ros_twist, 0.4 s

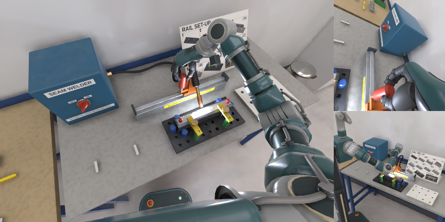R 558 -146 221, 0 -1 -100, 26 96 -1, 21, tips 16 28 124, 24 63 125, 7 66 126, -10 43 56, -22 42 51. Base. Head -9 59. Camera 122 -12 700, 50 -8 -86, -15 -99 0

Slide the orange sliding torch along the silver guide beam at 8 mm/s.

twist: {linear: {x: 0.002, y: -0.007, z: 0.000}, angular: {x: 0.00, y: 0.00, z: 0.00}}
gripper: {position: 0.006}
thumb: {thumb_x: 0.000, thumb_y: 0.000, thumb_z: 0.000}
index: {index_x: 0.000, index_y: 0.000, index_z: 0.000}
middle: {middle_x: 0.000, middle_y: 0.000, middle_z: 0.000}
ring: {ring_x: 0.000, ring_y: 0.000, ring_z: 0.000}
little: {little_x: 0.000, little_y: 0.000, little_z: 0.000}
cmd_vel: {linear: {x: 0.000, y: 0.000}, angular: {z: 0.000}}
head: {pan: 0.00, tilt: 0.00}
